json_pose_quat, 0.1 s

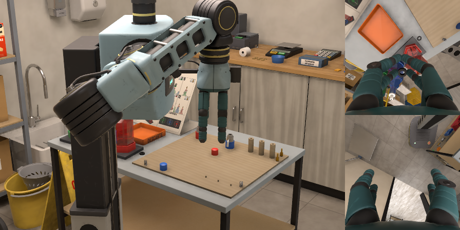R 240 -339 485, 0 0 -100, 0 100 0, 112, tips 19 -66 131, 19 66 131, -19 66 131, -19 -66 131. L -112 666 231, -6 -2 -100, 28 -96 0, 0, tips 18 5 131, 19 -9 131, -19 -16 131, -19 16 131. Base. Camera 256 -1290 839, -10 94 -33, 99 10 -1
{"right": {"position": [0.240, -0.339, 0.485], "rotation": [0.000, 0.000, -1.000, 0.000], "gripper": 0.112, "thumb": [0.019, -0.066, 0.131], "index": [0.019, 0.066, 0.131], "middle": [-0.019, 0.066, 0.131], "ring": [-0.019, -0.066, 0.131]}, "left": {"position": [-0.112, 0.666, 0.231], "rotation": [0.004, 0.989, 0.143, -0.032], "gripper": 0.000, "thumb": [0.018, 0.005, 0.131], "index": [0.019, -0.009, 0.131], "middle": [-0.019, -0.016, 0.131], "ring": [-0.019, 0.016, 0.131]}, "base": [0.000, 0.000, 0.000]}

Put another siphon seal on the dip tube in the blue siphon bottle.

{"left": {"position": [-0.175, 0.669, 0.251], "rotation": [0.005, 0.989, 0.143, -0.035], "thumb": [0.018, 0.002, 0.130], "index": [0.019, -0.005, 0.130], "middle": [-0.019, -0.012, 0.130], "ring": [-0.019, 0.012, 0.129]}}
